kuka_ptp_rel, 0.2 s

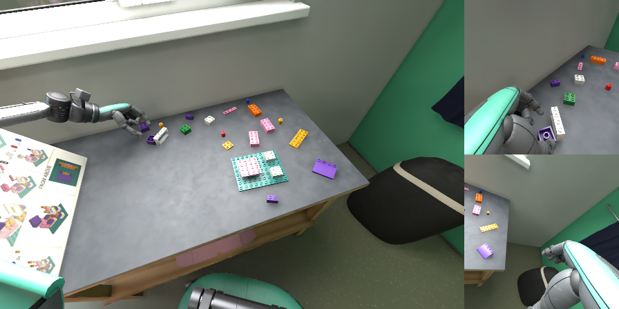R joints 65 110 -19 130 103 -76 32, 396 -339 377, 0 0 -100, 100 0 0, 96, tips 15 -12 123, 21 106 124, 4 106 125, -13 107 122, -28 104 102. L joints 105 74 -122 68 162 -42 -37, 563 442 76, -2 -59 -81, -100 3 1, 27, tips 15 -17 124, 15 -76 126, 6 -43 74, -10 -40 66, -21 -39 59. Torso joints 172. Base. Head 12 40. Camera 175 18 507, 59 16 -79, 20 -98 -5

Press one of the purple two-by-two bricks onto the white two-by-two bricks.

R: PTP_REL {A1 0.05, A2 0.04, A3 -0.09, A4 -0.02, A5 0.02, A6 0.04, A7 -0.06}
L: PTP_REL {A1 -3.21, A2 -1.41, A3 1.23, A4 -1.64, A5 2.46, A6 0.54, A7 -2.43}
L: GRIP(27.4)
